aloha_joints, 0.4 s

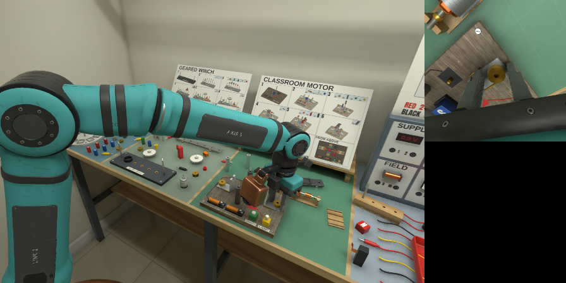R joints 55 11 100 0 69 166, 451 -565 38, 0 0 -100, -66 -75 0, 36. Camera -124 -495 558, 85 21 -49, 25 -97 1
[0.965, 0.187, 1.744, -0.003, 1.208, 2.901, 0.33]

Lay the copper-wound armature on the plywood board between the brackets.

[0.964, 0.185, 1.677, 0.006, 1.277, 2.735, 0.33]
